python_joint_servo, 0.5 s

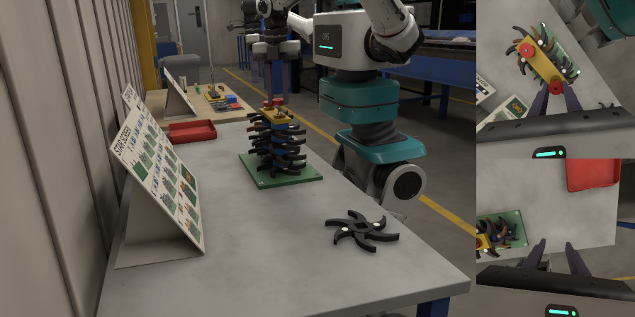R joints 141 67 -118 129 -64 94 75, 318 -277 1053, 0 0 -100, -29 -96 0, 52. L joints 134 29 -115 119 -56 73 135, 342 98 1039, 0 0 -100, -85 52 0, 34. Torso joints 360. Base. Camera 657 1160 1272, -16 -92 -35, -98 20 -8
right.servo_j([2.454, 1.175, -2.068, 2.254, -1.120, 1.635, 1.301])
right.gripper.move(0.052)
left.servo_j([2.339, 0.514, -1.999, 2.080, -0.979, 1.278, 2.355])
left.gripper.move(0.034)
torso.move(0.360)
base.move(0.000, 0.000, 0.000)

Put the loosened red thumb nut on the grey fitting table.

right.servo_j([2.447, 1.151, -2.062, 2.255, -1.113, 1.620, 1.319])
left.servo_j([2.347, 0.539, -1.997, 2.089, -0.975, 1.294, 2.339])
left.gripper.move(0.024)
